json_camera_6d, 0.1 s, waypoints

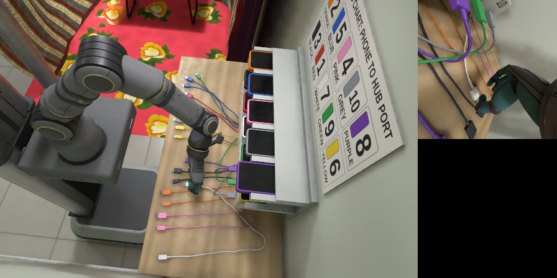R -58 140 827, -37 50 78, 12 86 -49, 15, tips 14 20 91, 14 58 92, 5 37 62. Base. Camera 832, 4 -46 -89
{"arm": {"position": [-0.058, 0.140, 0.827], "rotation": [0.919, 0.086, 0.384, 0.123, 0.864, -0.487], "gripper": 0.015, "thumb": [0.014, 0.020, 0.091], "index": [0.014, 0.058, 0.092], "middle": [0.005, 0.037, 0.062]}, "base": [0.000, 0.000, 0.000]}

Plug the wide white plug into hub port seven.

{"arm": {"position": [-0.058, 0.139, 0.821], "rotation": [0.770, -0.423, 0.477, 0.593, 0.751, -0.291], "gripper": 0.014, "thumb": [0.014, 0.020, 0.091], "index": [0.014, 0.059, 0.092], "middle": [0.005, 0.037, 0.062]}, "base": [0.001, 0.000, 0.000]}
